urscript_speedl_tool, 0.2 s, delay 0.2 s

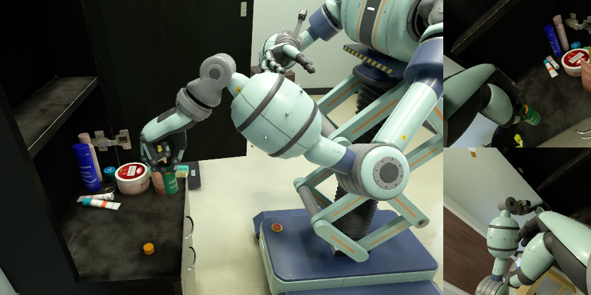R 162 188 637, 35 18 -92, -93 0 -36, 60, tips 15 10 124, 21 84 126, 4 85 125, -12 85 122. L -111 333 479, 0 100 -1, 100 0 4, 6, tips 14 -35 124, 25 -57 126, 6 -55 125, -10 -43 56. Camera 540, 0 52 86, 100 0 0

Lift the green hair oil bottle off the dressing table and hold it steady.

speedl(in_tool([-0.021, 0.110, 0.005, -0.45, 0.26, 0.01]), a=5) # right
rq_move(96) # right
set_thumb([0.000, 0.000, 0.000]) # right
set_index([0.000, 0.000, 0.000]) # right
set_middle([0.000, 0.000, 0.000]) # right
set_ring([0.000, 0.000, 0.000]) # right
speedl(in_tool([0.058, 0.166, -0.149, -0.01, -0.01, 0.45]), a=5) # left
rq_move(255) # left
set_thumb([0.007, -0.003, -0.001]) # left
set_index([0.000, 0.000, 0.000]) # left
set_middle([0.000, 0.000, 0.000]) # left
set_ring([0.000, 0.000, 0.000]) # left
